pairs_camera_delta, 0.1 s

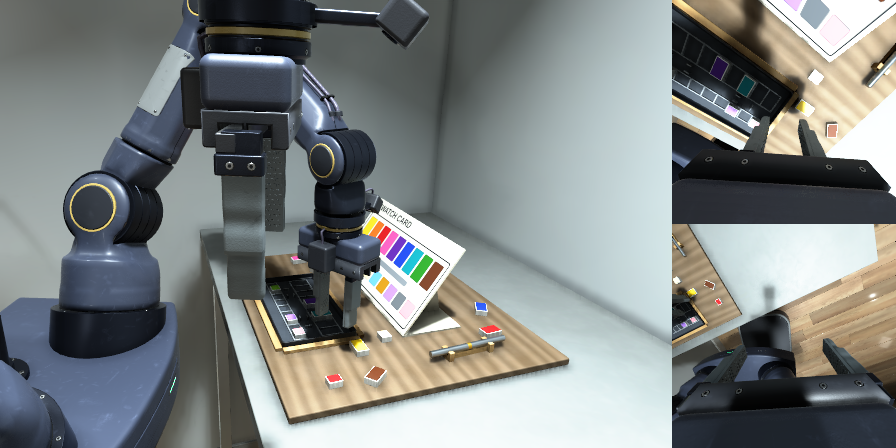R -52 12 338, -4 95 31, 1 31 -95, 110. L -1 126 702, -4 95 31, 77 23 -60, 41. Base. Camera 406, 4 -95 -31

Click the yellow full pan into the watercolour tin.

R: position x=+0 y=+0 z=+0 rotation rx=-0.1 ry=+0.0 rz=+0.0 | L: position x=+18 y=+3 z=-5 rotation rx=-1.1 ry=+18.1 rz=+5.7 | base forward=+0 left=+0 turn_left=+0.0
